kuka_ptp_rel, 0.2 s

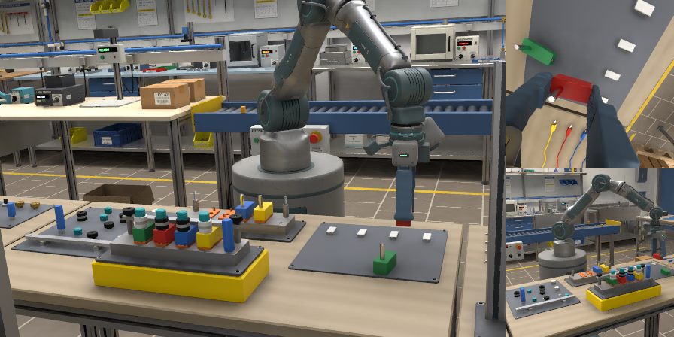R joints -33 37 87 0 56 -51, 547 329 87, 0 -1 -100, -99 11 0, 59. Torso joints 115. Base. Camera 1765 273 496, -95 -20 -25, -19 98 -6

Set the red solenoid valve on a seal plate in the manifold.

PTP_REL {A1 2.66, A2 -5.40, A3 6.55, A4 0.07, A5 -1.43, A6 -2.26}
GRIP(51.4)
